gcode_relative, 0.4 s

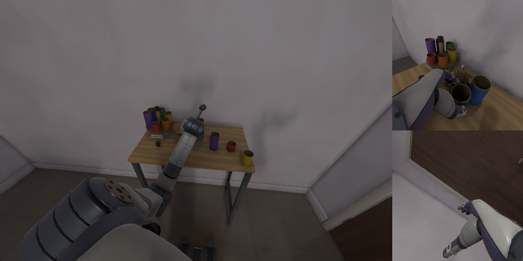R 536 -244 412, 88 47 11, 46 -88 5, 96, tips 15 -12 123, 21 106 124, 4 106 125, -13 107 122, -28 104 102. L 577 468 133, 65 5 -76, 9 -100 0, 46, tips 16 -14 125, 24 -75 126, 7 -75 125, -10 -43 56, -22 -42 51. Head 41 37. Camera 116 57 588, 61 52 -60, 65 -76 0

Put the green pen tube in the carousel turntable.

T2 G91 G1 X0.0 Y0.0 Z0.0 A0.0 B0.0 C0.0 S66.7
T2 M100 (thumb) -0.3 16.4 0.2
T2 M100 (index) 0.0 -16.8 0.1
T2 M100 (middle) 0.1 -15.8 0.3
T2 M100 (ring) 0.3 1.3 3.7
T2 M100 (little) 0.4 1.6 2.0
